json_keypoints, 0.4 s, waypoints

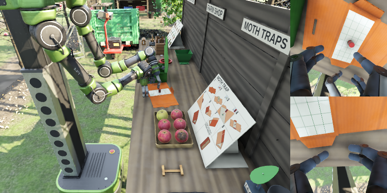R 456 133 21, 2 -10 -99, 19 -98 10, 44, tips 0 -31 130, 12 30 131, -12 30 131. L 535 227 58, 1 -1 -100, 47 -88 2, 73, tips 0 46 143, 12 -44 144, -12 -44 144. Base. Camera 509 -1011 732, -4 85 -53, 100 2 -3
{"right": {"points": [453.6, 144.7, 140.2, 450.3, 163.8, 17.5, 462.6, 101.3, 24.2], "thumb": [0.0, -31.3, 130.0], "index": [11.5, 29.8, 130.8], "middle": [-11.5, 29.9, 130.5]}, "left": {"points": [533.5, 228.7, 177.8, 556.5, 186.0, 58.5, 512.8, 268.5, 57.1], "thumb": [0.0, 46.5, 142.9], "index": [11.5, -43.9, 143.7], "middle": [-11.5, -44.2, 143.5]}, "base": [0.0, 0.0, 0.000]}

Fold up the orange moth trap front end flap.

{"right": {"points": [453.8, 144.7, 140.0, 450.4, 163.9, 17.3, 462.7, 101.2, 23.9], "thumb": [0.0, -31.1, 129.9], "index": [11.5, 29.7, 130.9], "middle": [-11.5, 29.4, 130.8]}, "left": {"points": [596.3, 208.9, 177.9, 630.0, 162.3, 57.9, 563.3, 255.9, 57.9], "thumb": [0.0, 56.7, 145.0], "index": [11.5, -54.9, 146.4], "middle": [-11.5, -55.1, 146.2]}}
